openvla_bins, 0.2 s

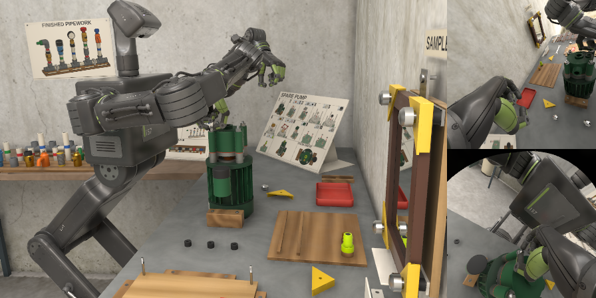R -33 -50 1108, 5 96 26, -95 -4 32, 2, tips 18 34 107, 18 59 109, 6 43 74, -10 40 66, -21 39 60. L 152 -206 1361, -4 100 1, -56 -3 83, 8, tips 18 -30 106, 18 -64 108, 6 -44 74, -10 -40 66, -22 -39 60. Base. Camera 487, -5 -97 -25

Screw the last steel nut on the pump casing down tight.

129 128 128 128 121 127 0 128 127 127 128 127 127 128 128 128 128 128 128 128 128 128 128 128 128 128 128 128 23 128 128 128 128 128 128 128 128 128 128 128 128 128 128 128 128 128 128
